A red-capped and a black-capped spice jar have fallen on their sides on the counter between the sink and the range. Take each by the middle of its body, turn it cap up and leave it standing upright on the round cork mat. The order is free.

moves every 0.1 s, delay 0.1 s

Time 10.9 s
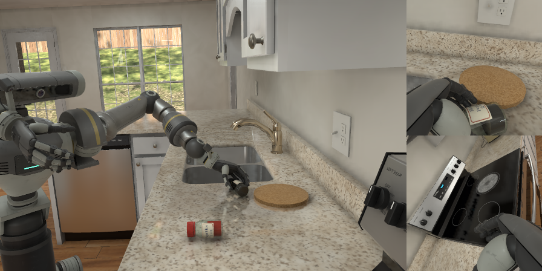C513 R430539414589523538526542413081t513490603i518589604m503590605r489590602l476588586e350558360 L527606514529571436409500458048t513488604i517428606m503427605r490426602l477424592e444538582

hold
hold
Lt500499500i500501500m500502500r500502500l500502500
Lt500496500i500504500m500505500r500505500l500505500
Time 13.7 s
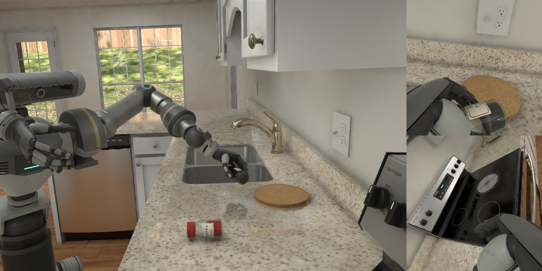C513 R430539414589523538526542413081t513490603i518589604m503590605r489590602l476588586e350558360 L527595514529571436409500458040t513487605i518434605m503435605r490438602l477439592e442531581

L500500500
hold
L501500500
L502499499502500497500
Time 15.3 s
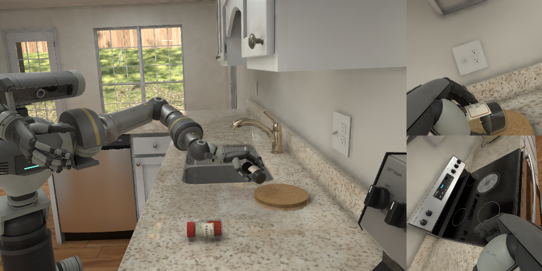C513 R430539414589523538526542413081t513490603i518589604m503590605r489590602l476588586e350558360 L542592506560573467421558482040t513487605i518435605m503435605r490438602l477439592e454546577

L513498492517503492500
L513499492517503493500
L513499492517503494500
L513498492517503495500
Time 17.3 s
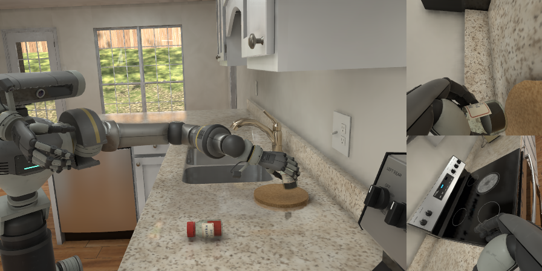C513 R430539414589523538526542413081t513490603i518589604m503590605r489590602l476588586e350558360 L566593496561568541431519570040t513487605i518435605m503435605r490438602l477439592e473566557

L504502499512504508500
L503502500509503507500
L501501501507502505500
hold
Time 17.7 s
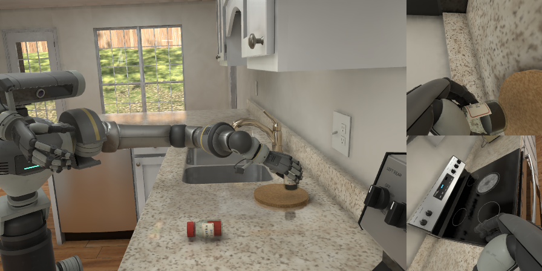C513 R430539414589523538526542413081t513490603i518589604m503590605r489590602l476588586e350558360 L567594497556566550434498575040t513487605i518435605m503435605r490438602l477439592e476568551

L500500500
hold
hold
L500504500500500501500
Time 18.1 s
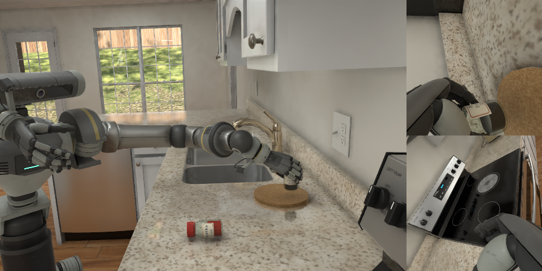C513 R430539414589523538526542413081t513490603i518589604m503590605r489590602l476588586e350558360 L567594497555566550434498575040t513487605i518435605m503435605r490438602l477439592e476568550

L500508501499500502500
L500511501499500503500
L500511501499501502500
L500509500499501501500
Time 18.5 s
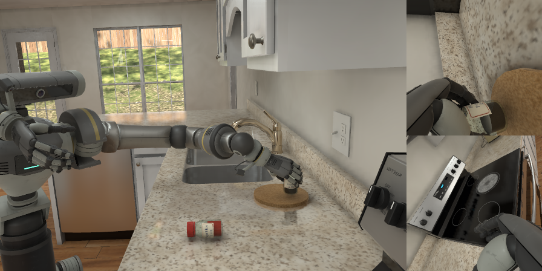C513 R430539414589523538526542413081t513490603i518589604m503590605r489590602l476588586e350558360 L567598497553569549435496576040t513487605i518435605m503435605r490438602l477439592e476569550

L500507500
L499505500t502472493i499516497r500504499
L499503500t501479495i499512498m500507498r500503499
L500500500t500493499i500504499m500502499r500501500
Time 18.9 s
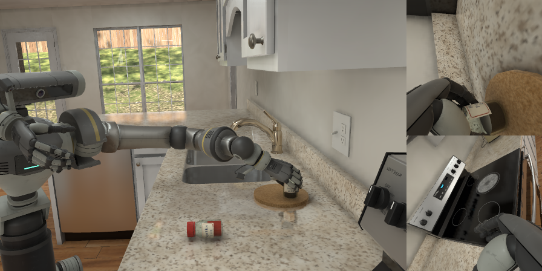C513 R430539414589523538526542413081t513490603i518589604m503590605r489590602l476588586e350558360 L567601497553569549435496576040t513487605i518435605m503435605r490438602l477439592e476569551

Lt499500500i501500500m500499500r500499500
L500499500t500501500i500499500l500499500
L500499500i500499500m500499500r500499500l500498500
Lt500501500i500499500m500499500r500498500
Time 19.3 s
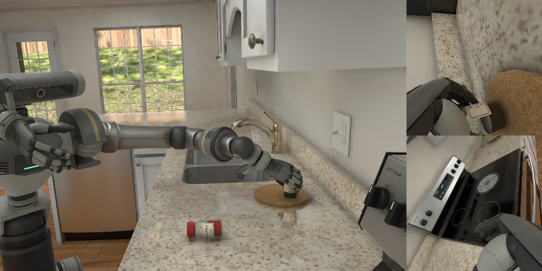C513 R430539414589523538526542413081t513490603i518589604m503590605r489590602l476588586e350558360 L567601497553569549435496576043t513489605i518433605m503434605r490437602l477439592e476569551

Lt500502500i500497500m500497500r500497500l500496500
Lt500507500i500494500m500494500r500492500l500494500
Lt500508500i500491500m500491500r500489500l500489500
Lt500509500i500490500m500490500r500488500l500488499
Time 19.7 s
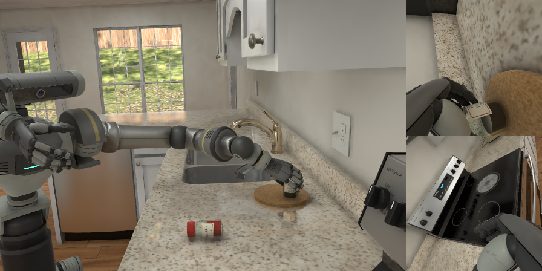C513 R430539414589523538526542413081t513490603i518589604m503590605r489590602l476588586e350558360 L567600497553569549435496576055t513495605i518427605m503428605r490429602l477431592e476569551

Lt500509500i500490500m500489500r500488500l500489498
L499499499t500509500i500491500m500490500r500490500l500491497
L497494497500500501500i500495500m500494500l500493497
L493486494499500501500
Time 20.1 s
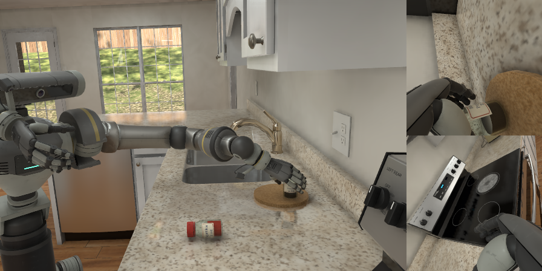C513 R430539414589523538526542413081t513490603i518589604m503590605r489590602l476588586e350558360 L567600497553569549435496576077t513505605i518415606m503416606r490417603l477419589e476569551

L488477489
L483472485500501500500
L473475478501507498500
L463483472502513497500
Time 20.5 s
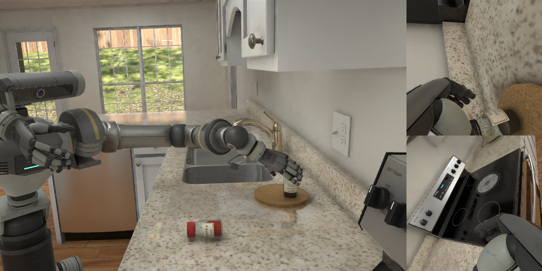C513 R430539414589523538526542413081t513490603i518589604m503590605r489590602l476588586e350558360 L559589490556569546438497579078t513506605i518415606m503415606r490416602l477416588e476567551

L458489470502515497500
L458494469501514497500
L457498469500513498500
L457499469500513499500e500497501
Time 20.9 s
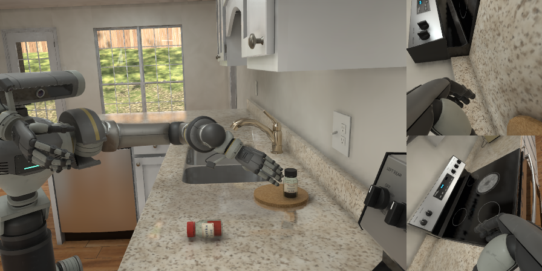C513 R430539414589523538526542413081t513490603i518589604m503590605r489590602l476588586e350558360 L543586477566566536454498589078t513506605i518415606m503415606r490416602l477416588e475566554

L457500469500513499500
L457501469499512500500
L457503470499511501500
L457502470499512501500
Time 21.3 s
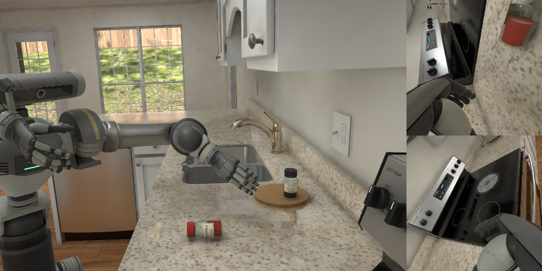C513 R430539414589523538526542413081t513490603i518589604m503590605r489590602l476588586e350558360 L525586464573565523471499596078t513506605i518415606m503415606r490416602l477416588e475566553

L457502469499512501500
L458502470499512502500
L461501473499511502500
L466500477499510502500e506504484
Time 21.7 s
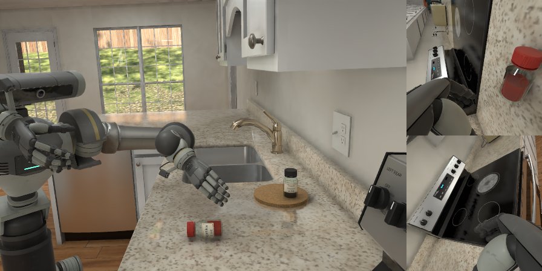C513 R430539414589523538526542413081t513490603i518589604m503590605r489590602l476588586e350558360 L504587449574567507491500600078t513506605i518415606m503415606r490416602l477416588e479571545

L473499482500508502500
L481499487500506502500
L491500493
hold
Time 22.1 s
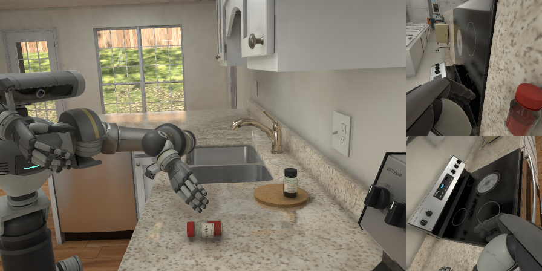C513 R430539414589523538526542413081t513490603i518589604m503590605r489590602l476588586e350558360 L496587443573569500500500600078t513506605i518415606m503415606r490416602l477416588e480572540

L500500501
hold
L501502500t500498500i500501500m500501500r500501500l500502501
L503508501500501500500t500495500i500504500m500505500r500505500l500504502
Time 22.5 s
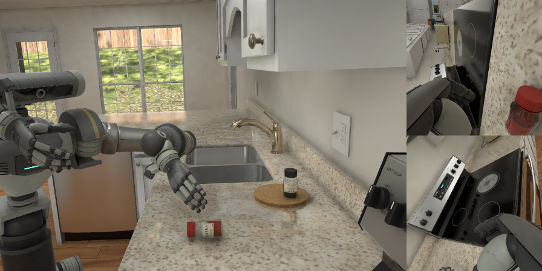C513 R430539414589523538526542413081t513490603i518589604m503590605r489590602l476588586e350558360 L496587443573569500500500600078t513506605i518415606m503415606r490416602l477416588e480572541

L504515502t500492500i500508500m500508500r500508500l500507503
L505521503t500491500i500510500m500510500r500509500l500504502
L506525502t500497500i500501500m500501500r500504500l500503501
L507527502t500487500i500505500m500503500r500503500l500503501
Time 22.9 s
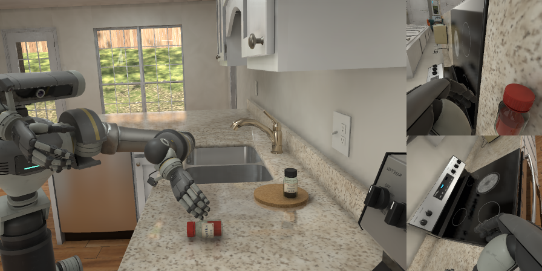C513 R430539414589523538526542413081t513490603i518589604m503590605r489590602l476588586e350558360 L497594443573569500501500600060t513497605i518425606m503424606r490424602l477422590e479573543

L507526501t500499500i500501500m500502500
L506523500t500499500m500504500
L505519500t500497500i500501500
L504514500t501486499i500506500m500503500
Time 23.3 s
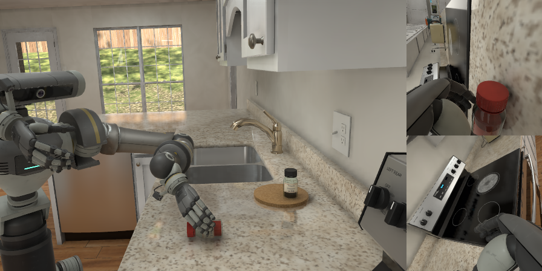C513 R430539414589523538526542413081t513490603i518589604m503590605r489590602l476588586e350558360 L500604444573569500501500600055t513494605i518426606m503426606r490426602l477424591e478576545

L502509500t500501500i500501500m500500499
L501505500
Lt499509500m500499500
hold
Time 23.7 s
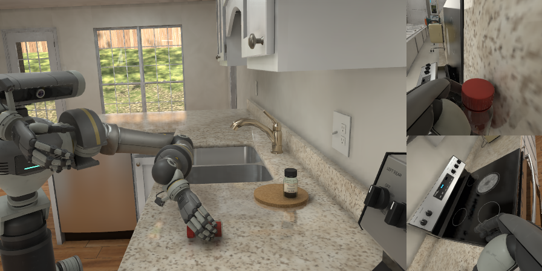C513 R430539414589523538526542413081t513490603i518589604m503590605r489590602l476588586e350558360 L501608444573569500501500600053t513493605i518427606m503427605r490426602l477425591e477577545

Lt500500499m500502500r500501500l500503500
Lt500497500i500503500m500505500r500504500l500506500
Lt500496500m500505500
Lt500495500m500505500r500505500l500505500
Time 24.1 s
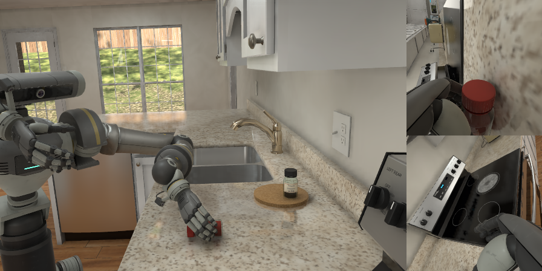C513 R430539414589523538526542413081t513490603i518589604m503590605r489590602l476588586e350558360 L501608444573569500501500600051t513492605i518429606m503430605r490428602l477429592e477577545

Lt500496500i500503500m500505500r500505500l500506500
Lt500496500i500503500m500505500r500505500l500506500
Lt500501500i500504500m500500501r500505500l500505500
Li500505500m500499500r500505500l500505500
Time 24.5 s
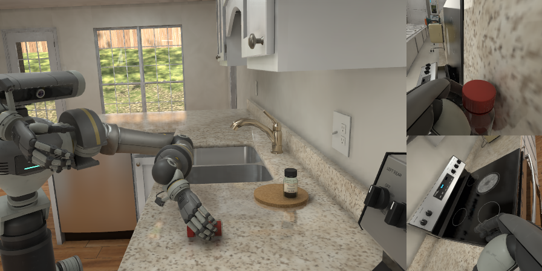C513 R430539414589523538526542413081t513490603i518589604m503590605r489590602l476588586e350558360 L501608444573569500501500600044t513489605i518433606m503434606r490435602l477437592e477577545

Li500506500r500505500l500505500
Li500506500r500506500l500505500
Lt500499500i500502500m500501500r500503500l500502500
Lt501487499i500505499m500504500l500498500
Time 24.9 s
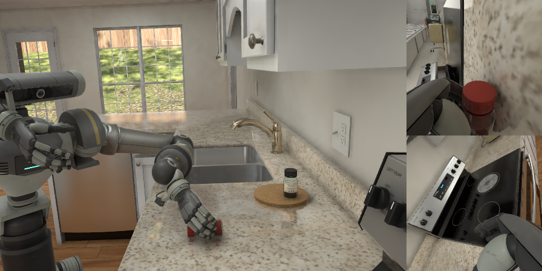C513 R430539414589523538526542413081t513490603i518589604m503590605r489590602l476588586e350558360 L501608444573569500501500600044t513492605i518438606m503433605r490440603l477442592e477577545

Lt501476496i499510498m500506499r500503499
Lt502470493i499514496m500507498r500504499
L500499500
L500495500t501471493i500517496m500509498r500505499l500503500
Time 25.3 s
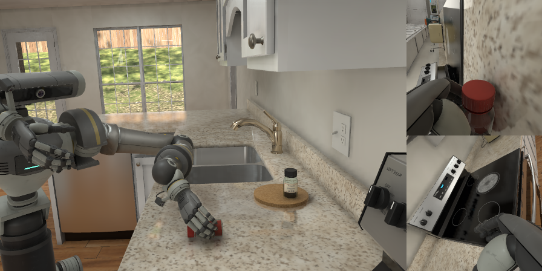C513 R430539414589523538526542413081t513490603i518589604m503590605r489590602l476588586e350558360 L501608444573569500501500600039t514488604i517437606m503435605r490440602l477439592e477577545

L500489500
L500482500m501509498
L500478500t500471492
L500479500
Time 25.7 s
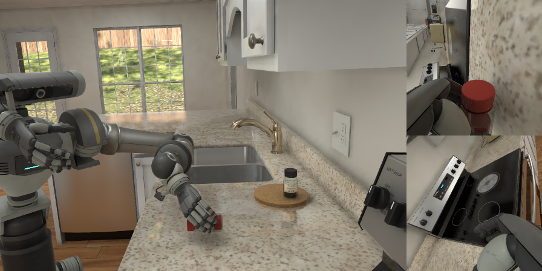C513 R430539414589523538526542413081t513490603i518589604m503590605r489590602l476588586e350558360 L501602444573569500501500600038t514488605i518438606m503436605r489440602l477442592e478576545

L499483500
L499490500
hold
hold
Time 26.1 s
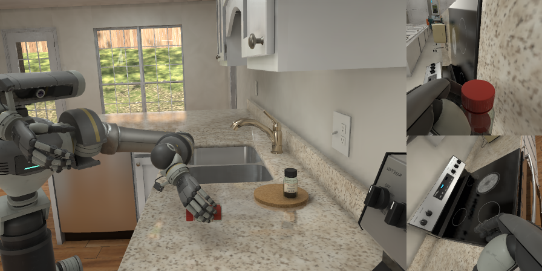C513 R430539414589523538526542413081t513490603i518589604m503590605r489590602l476588586e350558360 L501596444573569500501500600038t514488605i518438606m503436605r489440602l477442592e478574545

L501500500499500500500
L502498501496499500500t499471492
L504496503493498501500
L507494506489497502500
